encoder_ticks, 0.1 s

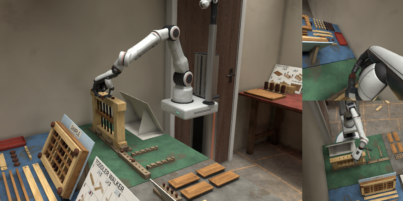R joints -10 17 98 150 -60 -78, 698 -8 1103, 5 -4 -100, 64 -77 7, 7, tips 24 45 154, 25 84 157, 9 62 97, -14 58 86, -31 57 78. Torso joints 577. Base. Camera 1351 1583 1595, -52 -81 -29, -84 54 0
1936,2241,3164,3756,1367,1158,7,24,45,154,25,84,157,9,62,97,-14,58,86,-31,57,78,577,0,0,2048

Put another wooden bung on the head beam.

1976,2194,3201,3768,1355,1146,3,24,47,153,26,82,155,9,62,98,-14,59,86,-30,57,79,577,0,0,2048
